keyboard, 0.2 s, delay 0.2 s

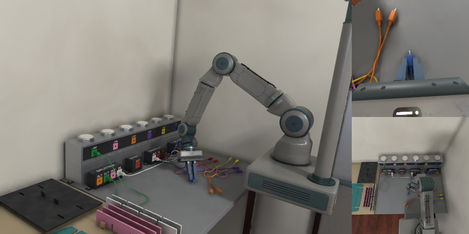R 118 554 1239, 17 86 -48, -94 -1 -34, 12. Camera 573, 2 22 98, 100 -8 0

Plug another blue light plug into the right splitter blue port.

> d1 r29 w19 e10 x12
